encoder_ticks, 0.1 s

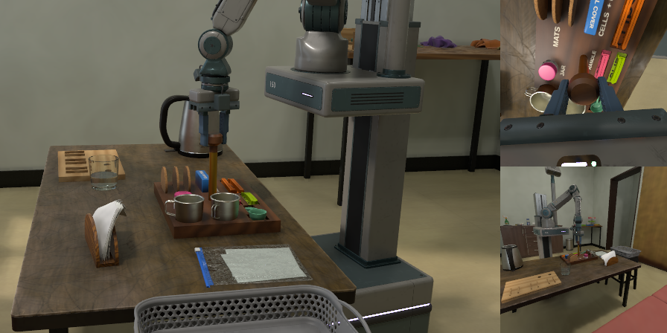R joints -52 50 -35 123 64 29 48, 436 162 180, 0 0 -100, -99 -16 0, 40. Torso joints 439. Base. Camera 984 1555 512, -41 -88 -26, -91 41 4
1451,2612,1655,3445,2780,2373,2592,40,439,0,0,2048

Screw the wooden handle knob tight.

1411,2644,1608,3442,2842,2411,2869,30,439,0,0,2048
